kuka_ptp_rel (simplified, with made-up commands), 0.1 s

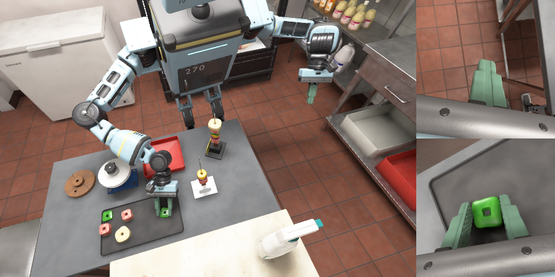R joints 89 56 -91 100 -156 63 90, 601 -372 23, 65 -27 -71, -39 -92 -1, 36. L joints 75 74 -38 128 -102 80 24, 465 317 230, 46 -21 -86, -43 -90 -1, 0. Torso joints 433. Base. Camera 887 -255 824, -56 17 -81, 36 93 -5

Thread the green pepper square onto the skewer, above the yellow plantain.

R: PTP_REL {A1 1.37, A2 0.64, A3 -0.11, A4 1.20, A5 1.29, A6 0.91, A7 -0.67}
R: GRIP(33.3)
L: PTP_REL {A1 -0.18, A2 0.05, A3 -0.07, A4 0.01, A5 -0.08, A6 -0.16, A7 -0.02}
L: GRIP(0.4)
